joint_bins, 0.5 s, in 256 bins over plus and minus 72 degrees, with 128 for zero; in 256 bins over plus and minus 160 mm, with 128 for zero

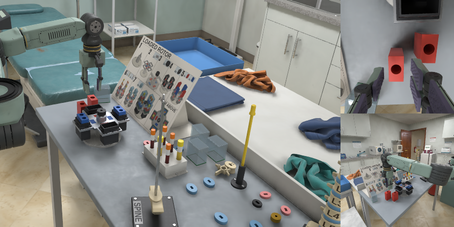R joints -92 100 84 86 80 97 93, 605 416 126, 0 0 -100, -100 -2 0, 37. Torso joints 618. Base. Camera 165 -917 788, 45 75 -48, 88 -47 8

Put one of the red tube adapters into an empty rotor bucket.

129 125 131 126 131 125 130 90 128 128 128 128
